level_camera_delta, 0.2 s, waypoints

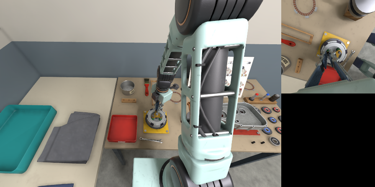R 106 631 402, -1 100 0, 57 0 -82, 10. Base. Camera 753, 0 77 63, 100 0 0

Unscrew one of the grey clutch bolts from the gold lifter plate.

R495500503500407499496 B500500500
